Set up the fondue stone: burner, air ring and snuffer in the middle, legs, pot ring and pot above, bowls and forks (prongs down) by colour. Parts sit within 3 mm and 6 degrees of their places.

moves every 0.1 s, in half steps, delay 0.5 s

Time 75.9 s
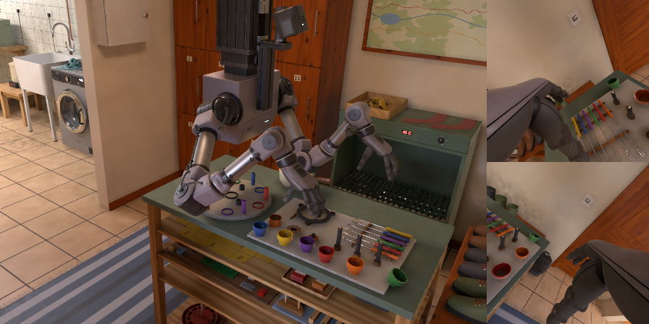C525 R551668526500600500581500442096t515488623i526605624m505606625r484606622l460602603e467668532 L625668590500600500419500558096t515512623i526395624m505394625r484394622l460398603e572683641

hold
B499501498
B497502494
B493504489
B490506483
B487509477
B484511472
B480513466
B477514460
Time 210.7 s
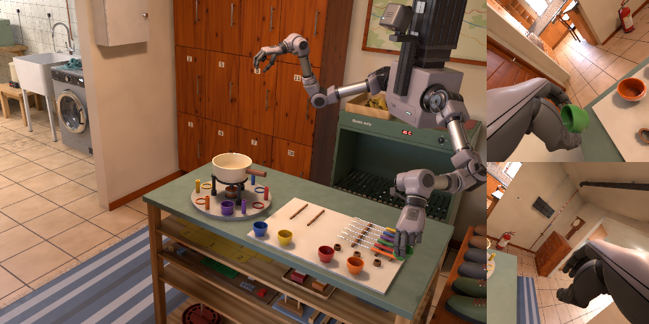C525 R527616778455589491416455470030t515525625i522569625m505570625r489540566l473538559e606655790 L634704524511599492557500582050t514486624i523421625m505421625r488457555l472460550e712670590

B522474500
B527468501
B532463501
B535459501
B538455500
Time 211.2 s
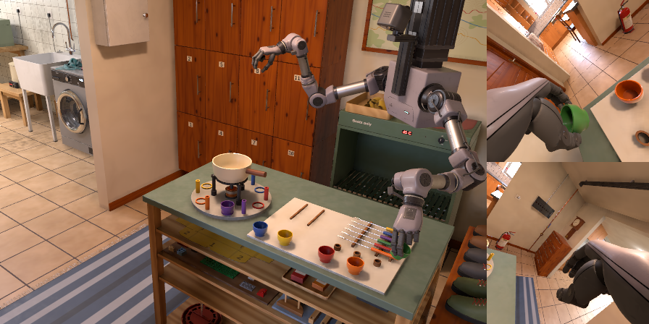C525 R523616781455589491416455470030t515525625i522569625m505570625r489540566l473538559e601655794 L630704527511599492557500582050t514486624i523421625m505421625r488457555l472460550e707670594

B541451500
B544448501
B544448501
B544448501
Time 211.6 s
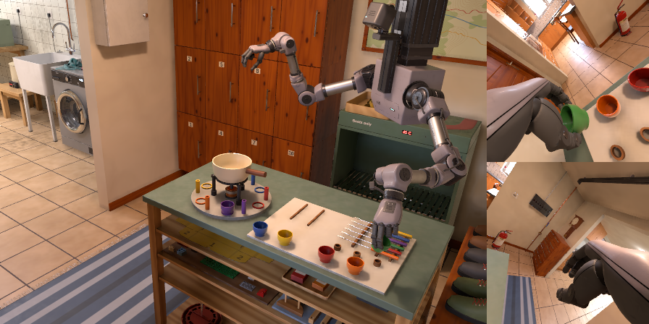C525 R507616792455589491416454470030t515525625i522569625m505570625r489540566l473538559e584655805 L614704537511599492557500582050t514486624i523421625m505421625r488457555l472460550e690670606

B545447501
B544448501
B541451501
B539453501
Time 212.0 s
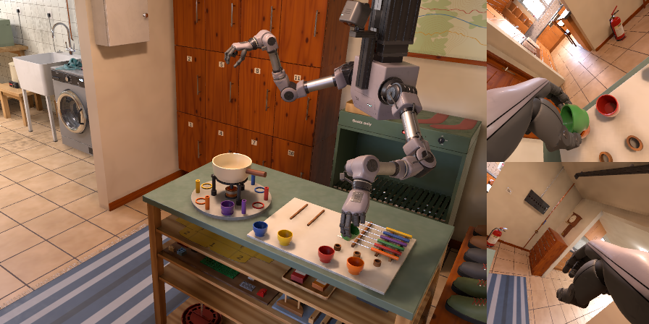C525 R483616808455589491416454469030t515525625i522569625m505570625r489540566l473538559e560655822 L592704554511599492557500582050t514486624i523421625m505421625r488457555l472460550e667670623

B536457500
B533461500
B529466500
B525472501
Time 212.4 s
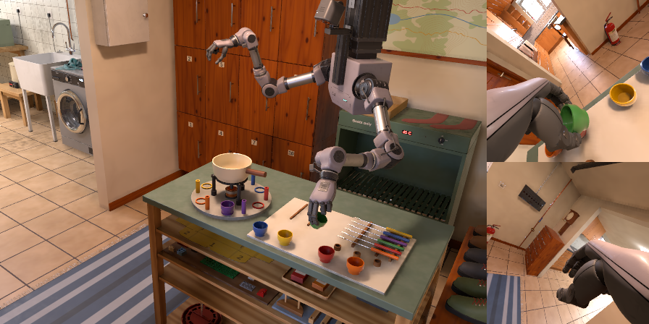C525 R459616825455589490416455469030t515525625i522569625m505570625r489540566l473538559e536655839 L568704571511599492556500583050t514486624i523421625m505421625r488457555l472460550e643670640

B519478501
B513484500
B507491500
hold
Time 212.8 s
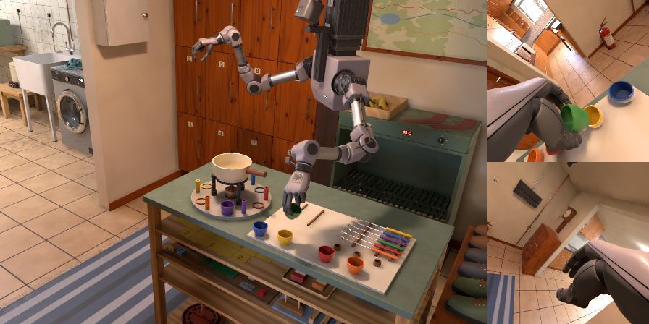C525 R439616838455589490416455469030t515525625i522569625m505570625r489540566l473538559e517655852 L549704585511599492556500583050t514486624i523421625m505421625r488457555l472460550e624670653

hold
hold
hold
hold
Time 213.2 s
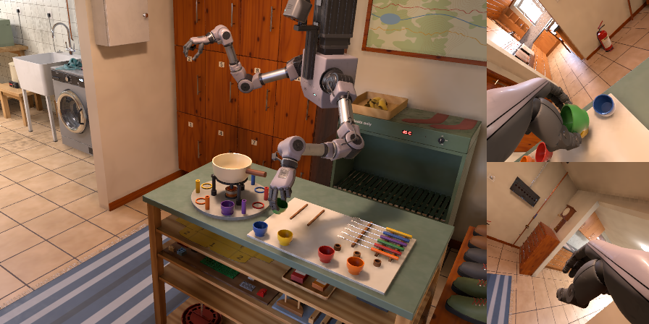C525 R430616845455589490416455469030t515525625i522569625m505570625r489540566l473538559e509655858 L539704592511599492556500583050t514486624i523421625m505421625r488457555l472460550e617670659

L500476500
L500448500
L498416501
L497396507500504500500
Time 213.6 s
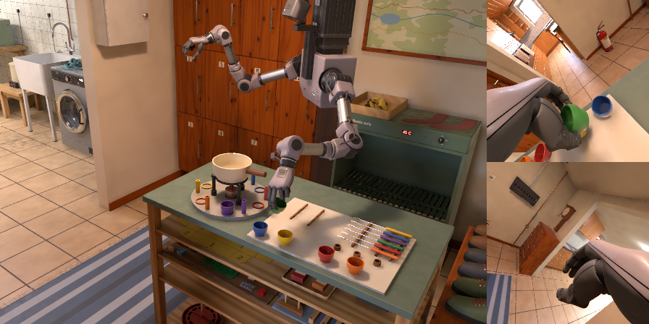C525 R430616845455589490416455469030t515525625i522569625m505570625r489540566l473538559e509655857 L539704592511599492556500583050t514486624i523421625m505421625r488457555l472460550e617670658

L488390529497516499500
L478404557494528499500
L469438585492540498500t503482497m500509498
L462472603490550499500
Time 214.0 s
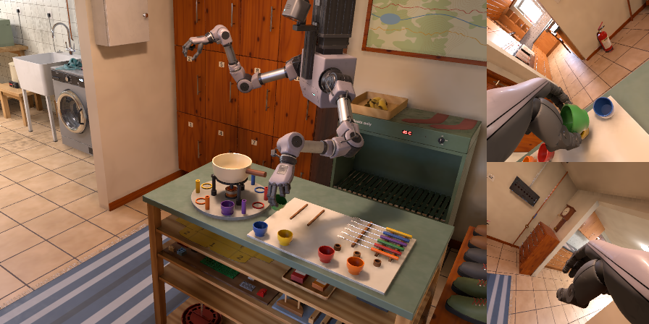C525 R430616845455589490416455469030t515525625i522569625m505570625r489540566l473538559e509655857 L539696592511599492556500583050t514486624i523421625m505421625r488457555l472460550e618664655

L459492613490556499500
L459502613492554498500
L458504611492554498500
L458502611490556499500
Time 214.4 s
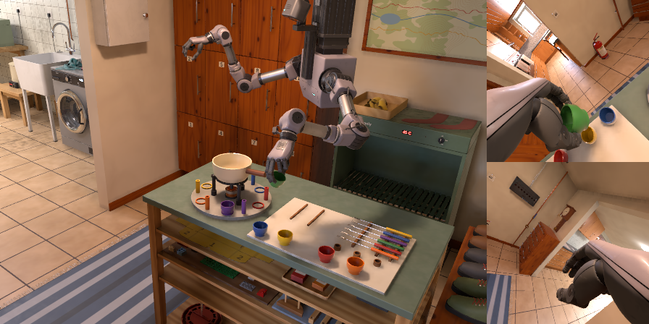C525 R430616845455589490416455469030t515525625i522569625m505570625r489540566l473538559e509655857 L536674600510599486568503573050t514486624i523421625m505421625r488457555l472460550e623652650

L459500613487556499500t500482498
L460502610489554498500
L458502611490554499500
L460500607490554499500
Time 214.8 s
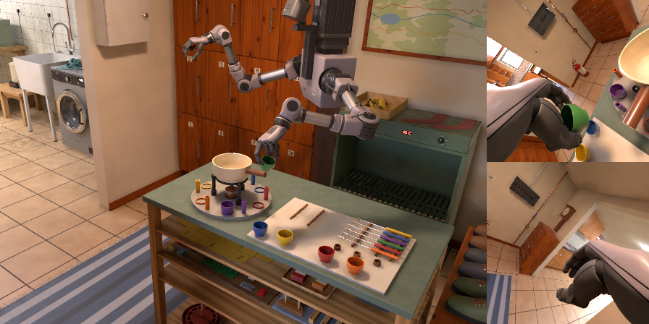C525 R430616845455589490416455469030t515525625i522569625m505570625r489540566l473538559e509655857 L527673624504597475591507541050t516486624i523421625m505422625r488457555l472460550e626651650

L462502606489554498500
L460502610489556498500
L460500607489554498500
L462502606489552498500
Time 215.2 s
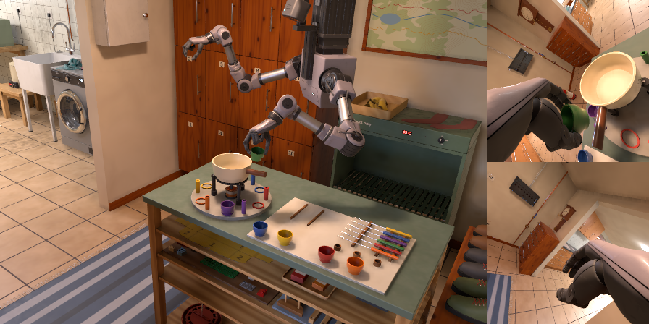C525 R430616845455589491416455469030t515525625i522569625m505570625r489540566l473538559e509655857 L517673648493594467600507499050t514486624i523421625m505422625r488457555l472460550e611675662

L460518607489554498500
L464538598489550498500
L472574578492540498500
L484604549494524499500
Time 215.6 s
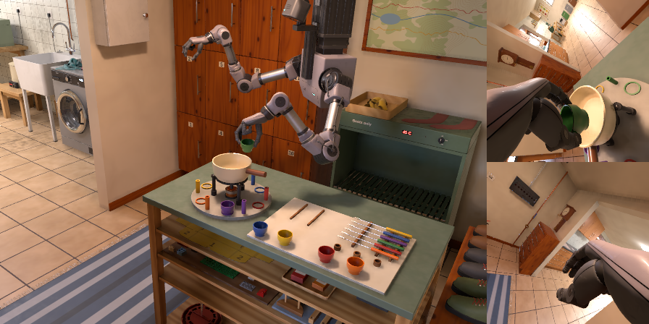C525 R430616845455589491416455469030t515525625i522569625m505570625r489540566l473538559e509655857 L508673671479591465591505459050t514486625i523421625m505422625r488457555l472460550e589691684

L494620520
L497628507500504500500
L502622499
L503616498
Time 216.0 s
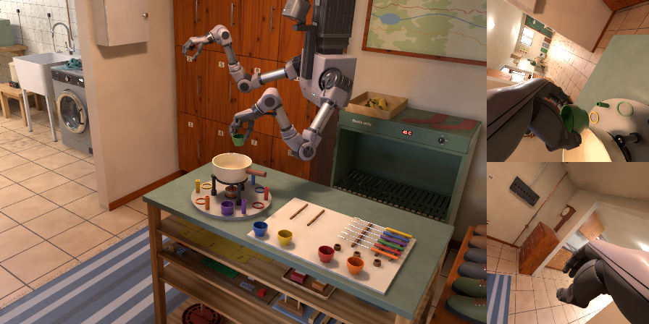C525 R430616845455589490417454469030t515525625i522569625m505570625r489540566l473538559e509655857 L499679693467589467569499428050t514486625i523421625m505422625r488457555l472460550e576697712

L502592499
L501568497
L499538498
L500516500
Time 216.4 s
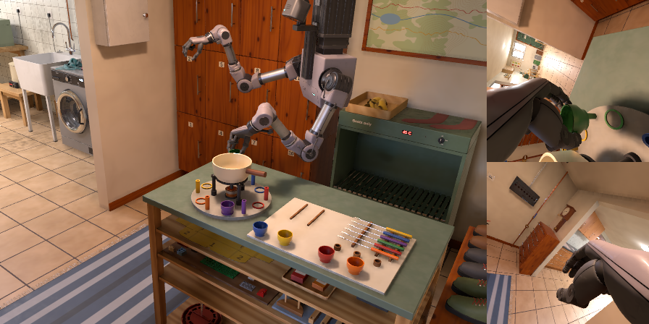C525 R430616845455589490416455469030t515525625i522569625m505570625r489540566l473538559e509655857 L498705698465588469563497422050t514486625i523421625m505422625r488457555l472460550e590705720

hold
hold
Lt502481497m500508499
hold
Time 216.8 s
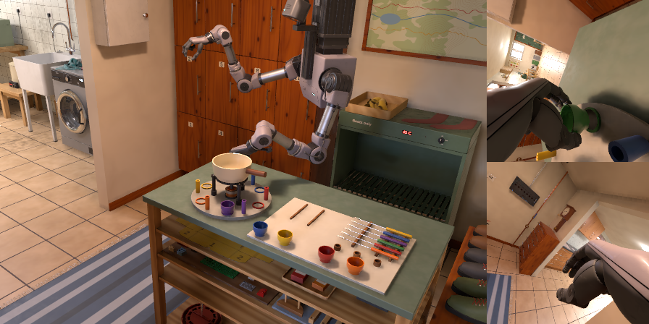C525 R430616845455589490416455469030t515525625i522569625m505570625r489540566l473538559e509655857 L498723698465588469563497422050t514486625i523421625m505422625r488457555l472460550e596707722

hold
hold
hold
L502498499
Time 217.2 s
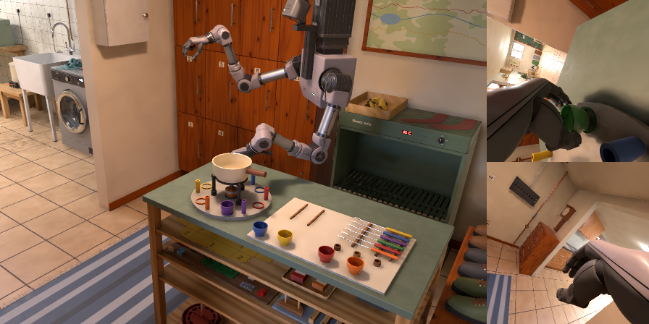C525 R430616845455589490416455469030t515525625i522569625m505570625r489540566l473538559e509655857 L498724698465588469563497422050t514486625i523421625m505422625r488457555l472460550e596707723

hold
hold
hold
L499502498
L501504497503500498500
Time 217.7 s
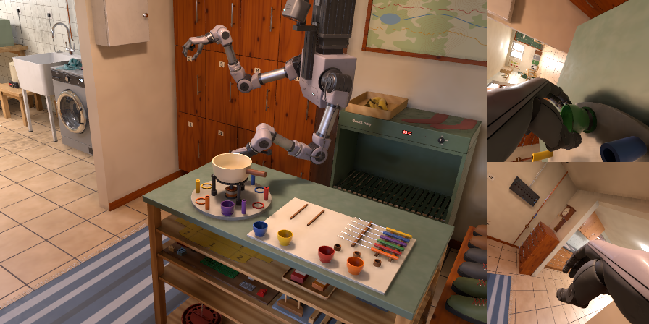C525 R430616845455589490416455469030t515525625i522569625m505570625r489540566l473538559e509655857 L498724698465588469563497422050t514486624i523421625m505421626r488457555l472460550e597707722

L502506499
L500508500501500497500
L498510501
L494506499
L499504498499500506500
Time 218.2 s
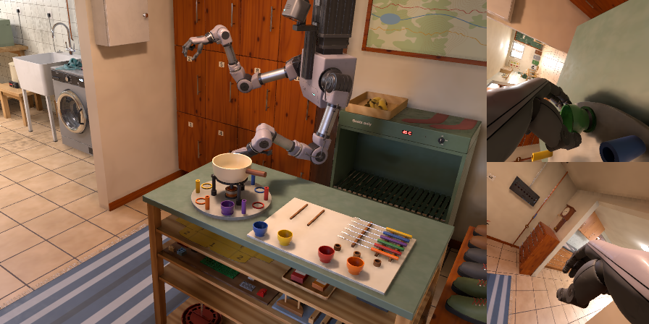C525 R430616845455589490416455469030t515525625i522569625m505570625r489540566l473538559e509655857 L498724697466589469563498422050t514486624i523421625m505421626r488457555l472460550e597707721

L504504502494500513500
L508506502494500516500
L507506503494500513500
L506504501495500508500
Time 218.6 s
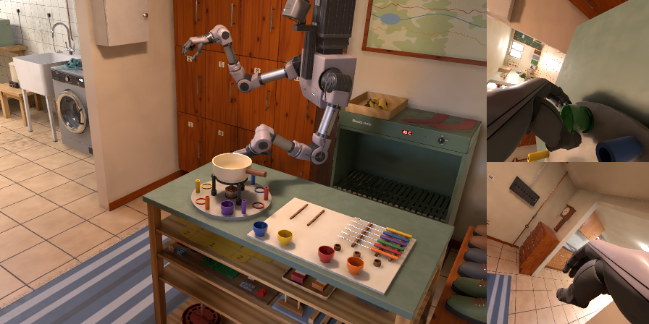C525 R430616845455589490416455469030t515525625i522569625m505570625r489540566l473538559e509655857 L498726697467589470563497422050t514486624i523421625m505421626r488457555l472460550e596707721

hold
hold
hold
L500500500
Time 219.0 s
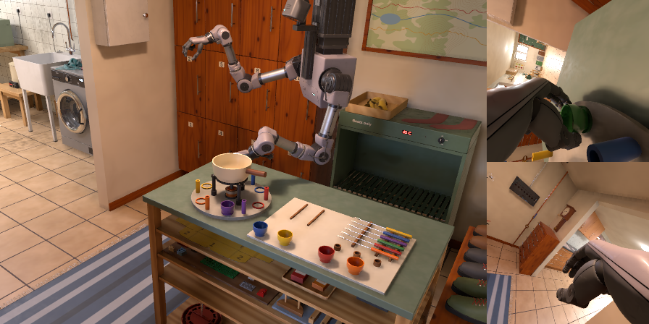C525 R430616845455589490416455469030t515525625i522569625m505570625r489540566l473538559e509655857 L499727698458584466563500422050t515486624i523421625m505421626r488457555l472460550e602708724

hold
L500500500500498500500t501491499i500505500m500505499
Lt500499500i500500501m500501500
L500500500500498500500t500501500i500499500m500499500
hold
Lt500501500i500499499m500499500
Lt500501500m500499500
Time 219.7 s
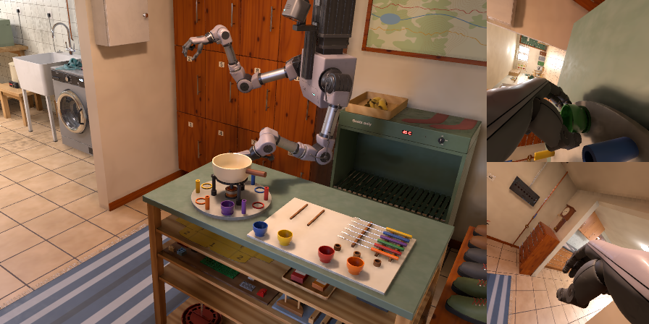C525 R430616845455589490416455469030t515525625i522569625m505570625r489540566l473538559e509655857 L499727698457584466563500423050t515486624i523421625m505421626r488457555l472460550e603708725

Lt500505500i500495500m500495500r500500501
Lm500495500r500502505l500501504
Lr500503506l501503505
Lr500502507l501502506
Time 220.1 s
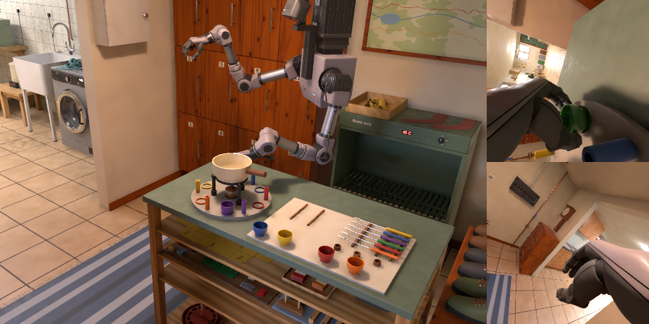C525 R430616845455589490416455469030t515525625i522569625m505570625r489540566l473538559e509655857 L499727698458584465564500423054t515488624i524419625m505419626r488457555l472460550e603708725

L500488500r500500505l500501505
L500464500500502500500t501500500r500500504
L496440498m500499499l500500502
L488420496502498499500
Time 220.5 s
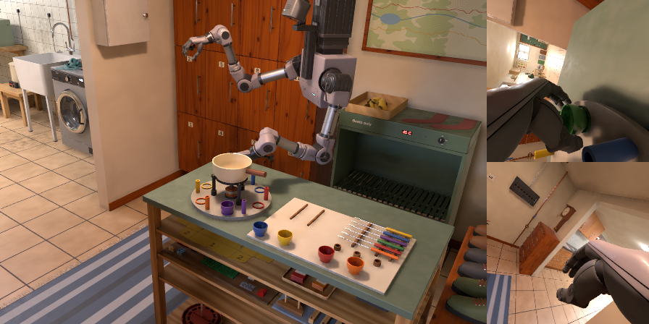C525 R430616845455589490416455469030t515525625i522569625m505570625r489540566l473538559e509655857 L499727698458584465564500423063t514492625i524414625m505414626r489459560l473462554e603708725

L478402493502494499500l500500501
L469386489503490498500
L465376487503488498500
L465372487503490498500
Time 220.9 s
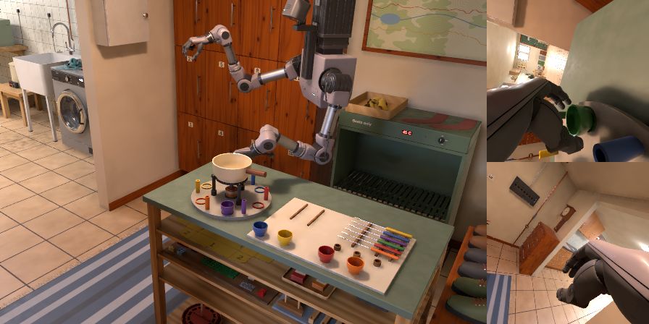C525 R430616845455589490416455469030t515525625i522569625m505570625r489540566l473538559e509655857 L499720698458584465564500423064t515493625i524414625m505414626r489460565l473463559e600708724

L471378481503490498500
L475380466505488497500
L491400442505486497500
L512426409503486498500
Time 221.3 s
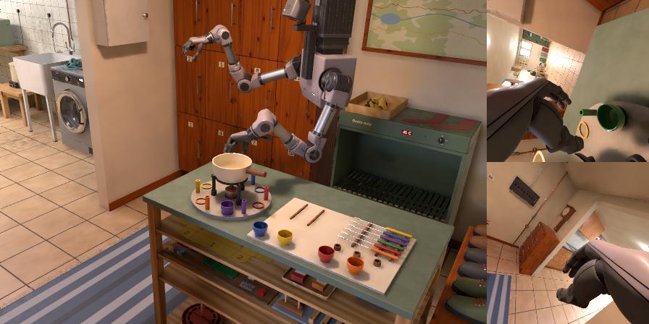C525 R430616845455589490417454469030t515525625i522569625m505570625r489540566l473538559e509655857 L493696695461585464569501427064t515493625i524414625m505413625r489460566l473463560e583702720

L532462388503486498500
L542486382503488498500
L545498382504490499500
L547500378504490499500
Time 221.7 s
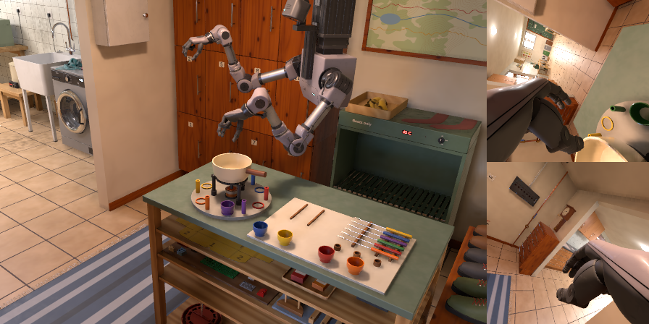C525 R429616845455589490417454469030t515525625i522569625m505570625r489540566l473538559e509655857 L488671688466587464575502434064t515493625i524414625m505413625r489460566l473463560e566690709

L549500377503490498500
L547500378503488498500
L546500380504488499500
L546500377504490499500
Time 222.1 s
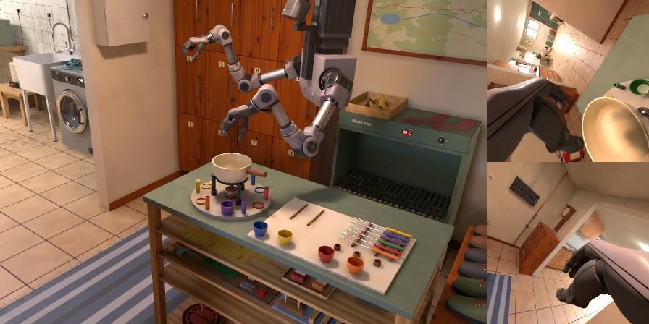C525 R430616845455589490417455469030t515525625i522569625m505570625r489540566l473538559e509655857 L497666662471588463581502441064t515493625i524414625m505413625r489460566l473463560e583681676

L547500378503490498500
L546500380503488498500
L546498377503488498500
L548498376502488499500
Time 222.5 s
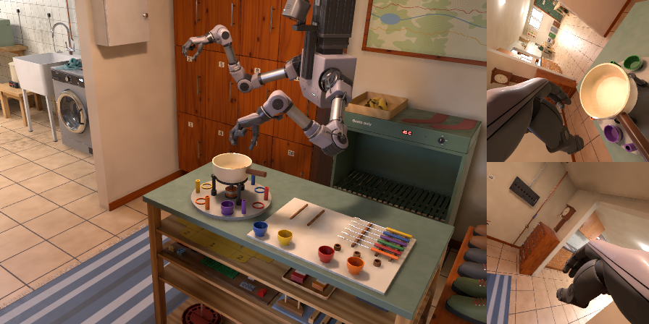C525 R430616845455589490416455469030t515525625i522569625m505570625r489540566l473538559e509655857 L508666636475590464586503448064t515493625i524414625m505413625r489460566l473463560e606663655

L547500381501490497500
L547504381502488496500
L548522390502488496500
L549550406502488496500
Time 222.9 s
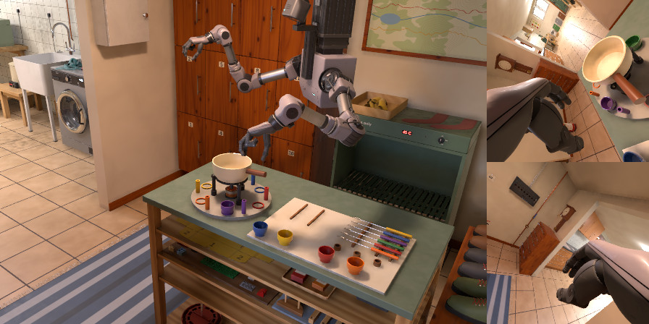C525 R430616845455589490416455469030t515525625i522569625m505570625r489540566l473538559e509655857 L518666609480592465590503456064t515493625i524414625m505413625r489460566l473463560e614650649

L548584435504486495500
L539608475504486495500
L537626498502488496500
L533624510501490497500
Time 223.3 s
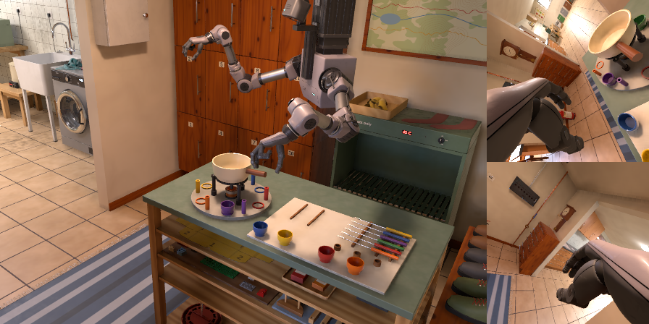C525 R430616845455589490417454469030t515525625i522569625m505570625r489540566l473538559e509655857 L529667583484593466593503463064t515493625i524414625m505413625r489460566l473463560e605647649

L530624514502488496500
L529618515503490498500
L524604511502492499500
L517584508502494499500
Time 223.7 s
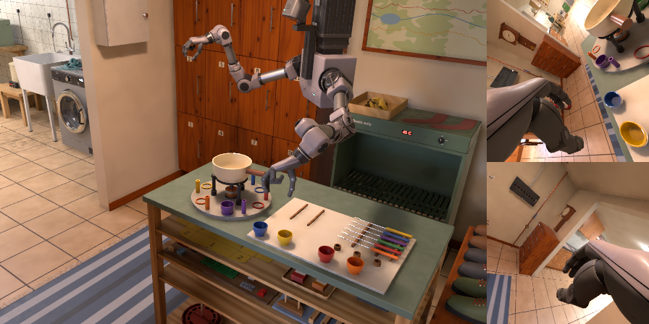C525 R430616845455589490416455469030t515525625i522569625m505570625r489540566l473538559e509655857 L539689575489594468596502473064t515493625i524414625m505413625r489460566l473463560e608651650

L507550503
L503526501
hold
hold
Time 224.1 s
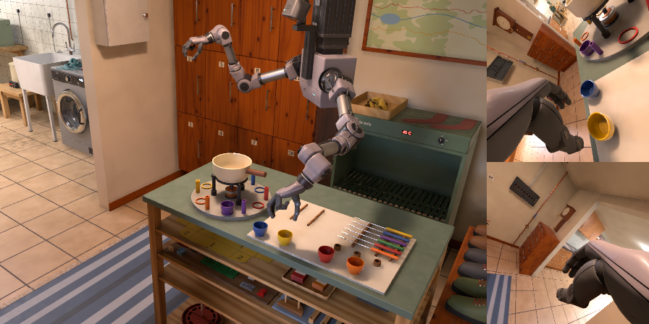C525 R430616845455589490416455469030t515525625i522569625m505570625r489540566l473538559e509655857 L545715578493595469598500480064t515493625i524414625m505413625r489460566l473463560e615659652

hold
L498516501
L498532501t500499500i500501500m500502500
L498536501501498497500t500495500i500505500m500505500
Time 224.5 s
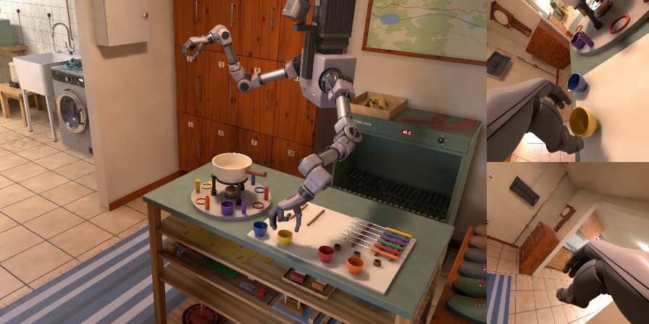C525 R430616845455589490416455469030t515525625i522569625m505570625r489540566l473538559e509655857 L546722578494595470598501481064t515493625i524414625m505413625r489460566l473463560e613661654

L499530498t500492500i499508500m500508500
L500518500500500500500t500490500i499510500m500510500
L500508500t500499500i500501500m500500501
Lt500494500i500501500m500501500r500500499l500500499
Lt501487498i500504499m500504498r500500497l500500497
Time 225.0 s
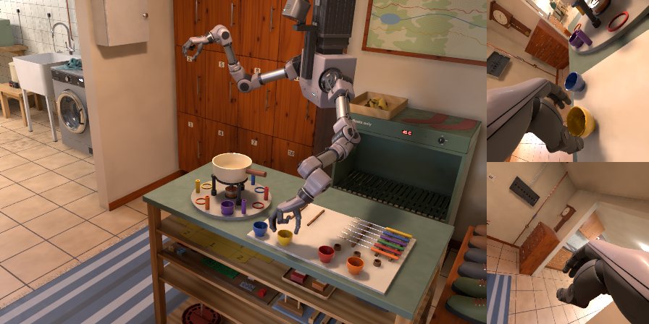C525 R430616845455589490416455469030t515525625i522569625m505570625r489540566l473538559e509655857 L546726578494595470598500481063t515492625i524414625m505414625r489460566l473463560e610663655

Lt501484498i500507499m500506498
Lt502482497i499511499m500509498r500500497l500500497
L500500500m500510499r500500497l500500498
Ll500500498
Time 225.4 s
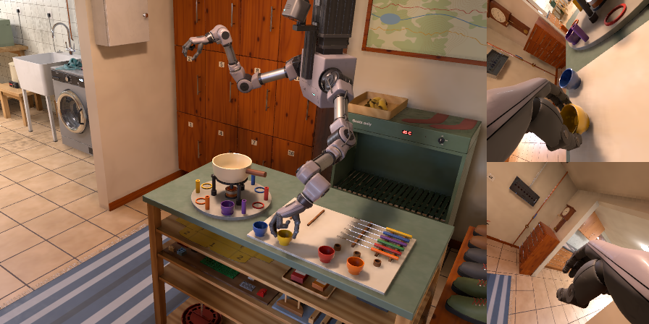C525 R430616845455589490416455469030t515525625i522569625m505570625r489540566l473538559e509655857 L546729578494595470598500482053t515488625i523420626m505420626r489460566l473463560e607664656

L500496500r500500497l500500498
L500476500
L498452497m500508498r500499497l500499498
L488422489499498498500
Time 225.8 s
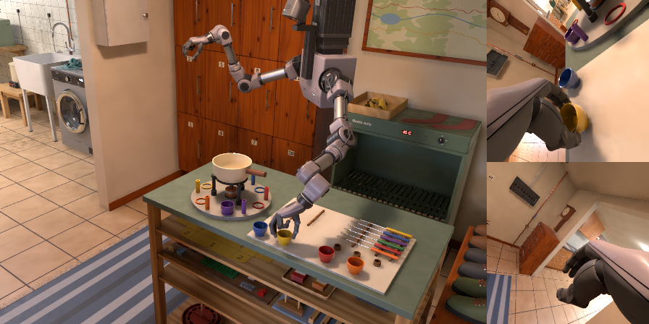C525 R430616845455589490416455469030t515525625i522569625m505570625r489540566l473538559e509655857 L546730578495595470598500482049t515485624i523421625m505421625r489460561l473463556e607664656

L476402482499496498500
L469386478500494500500r500499499l500499499
L467382479500494500500
L465380482501494497500
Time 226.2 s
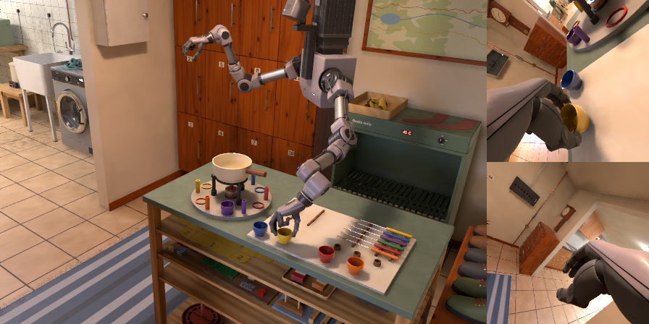C525 R430616845455589490416455469030t515525625i522569625m505570625r489540566l473538559e509655857 L546725578495595470598500482049t515485624i523421626m505421625r489460558l473462553e610663655

L457384492501494497500r500498499l500499499
L439402523499492498500
L427434557498492497500
L420466586499494496500
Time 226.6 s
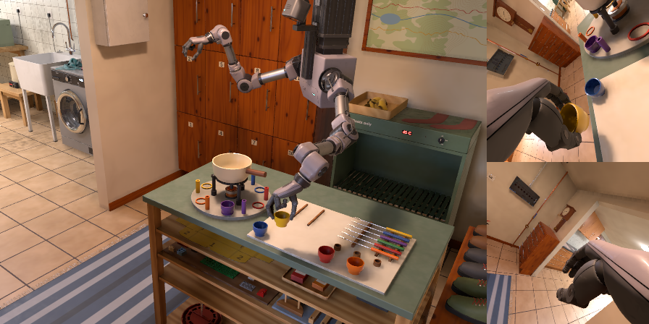C525 R430616845455589490416455469030t515525625i522569625m505570625r489540566l473538559e509655857 L540701574496595469599499486049t515485624i523421626m505421625r488458556l473461552e606656652

L419488596501494497500
L421500602499494498500
L419502603499494498500
L421500602
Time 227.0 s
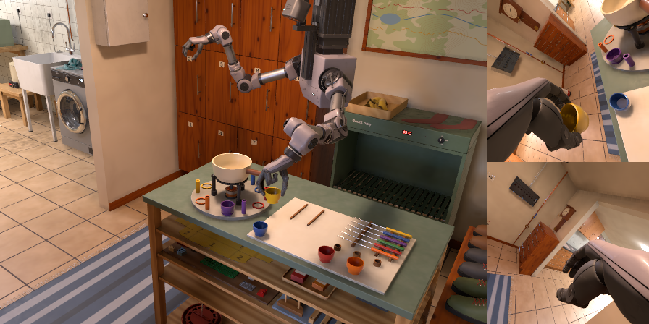C525 R430616845455589490416455469030t515525625i522569625m505570625r489540566l473538559e509655857 L528680578500595468600497491049t515485624i523421626m505421625r488457555l472460551e596653652

L421500599502496499500
L421500602501494497500
L419500603499494498500
L421500602499494498500
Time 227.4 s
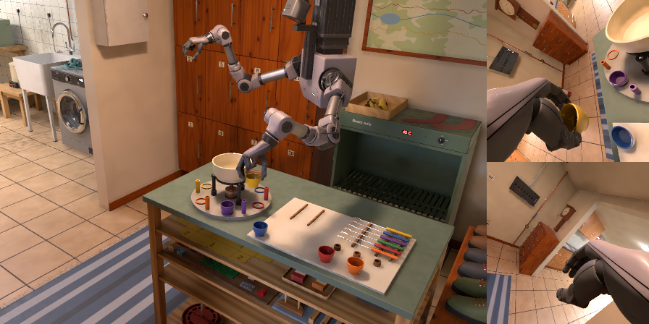C525 R430616845455589490416455469030t515525625i522569625m505570625r489540566l473538559e509655857 L510679600504595468600495496049t515485624i523421626m505421625r488457555l472460551e588664660

L421500602501494497500
L421500602501496497500
L419500603499496498500
L422500601499494498500
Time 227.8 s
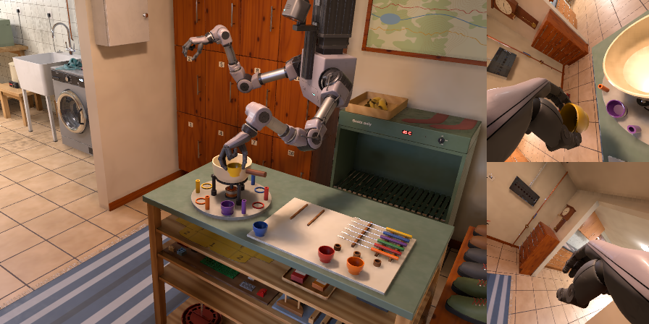C525 R430616845455589491416455469030t515525625i522569625m505570625r489540566l473538559e509655857 L493678622506595468600494500049t515485624i523421626m505421625r488457555l472460551e571671674

L421502602499494498500
L424508602499494498500
L431522600499494498500
L454554590499494498500
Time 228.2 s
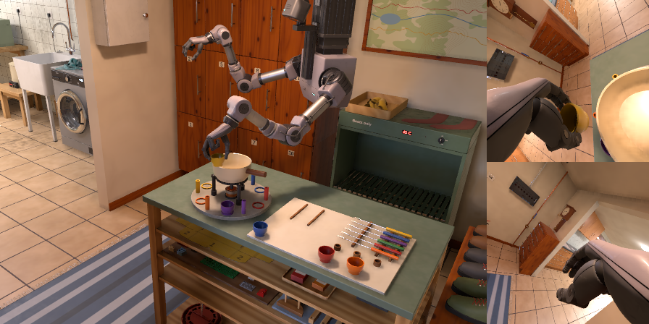C525 R430616845455589491416455469030t515525625i522569625m505570625r489540566l473538559e509655857 L476679644508594468600492504049t515485624i523421626m505421625r488457555l472460551e554671694

L483586573498494497500
L511608553499494498500
L526616536499494498500
L532618527501494497500
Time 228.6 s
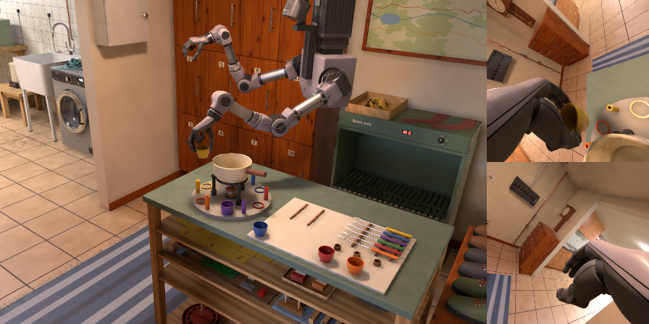C525 R430616845455589490416455469030t515525625i522569625m505570625r489540566l473538559e509655857 L459681667512594468599491509049t515485624i523421626m505421625r488457555l472460551e543666713

L530610524
L521586515500498500500
L513564508
L505536504500498500500
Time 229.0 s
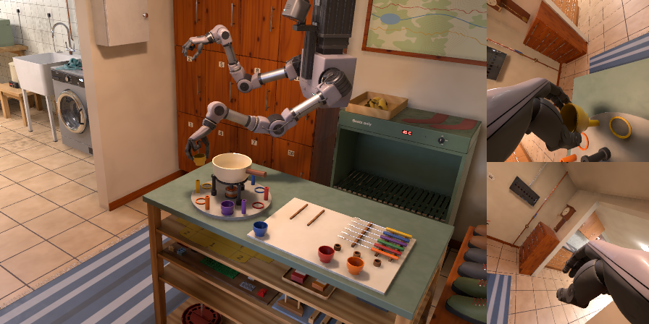C525 R430616845455589490416455469030t515525625i522569625m505570625r489540566l473538559e509655857 L459702679515594468598489514049t515485624i523421626m505421625r488457555l472460551e548676724

L501514502
L499502498
hold
hold
